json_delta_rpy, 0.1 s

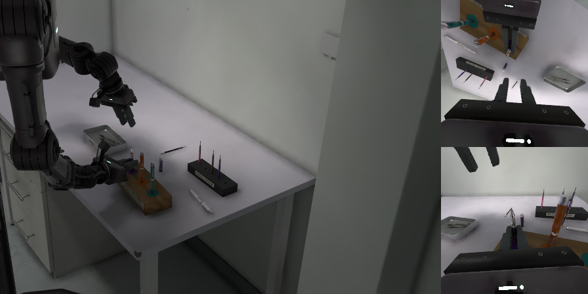R 324 163 75, 72 66 -21, 67 -74 0, 9. L 316 204 199, 32 14 -94, -69 71 -13, 25. Base. Camera 204 -1386 998, 22 85 -48, 97 -22 6

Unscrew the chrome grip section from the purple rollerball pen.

{"right": {"grip": 0.00}, "left": {"position": {"x": 1.8, "y": -8.1, "z": -4.5}, "rotation": {"roll": 0.4, "pitch": 4.1, "yaw": -9.5}}}
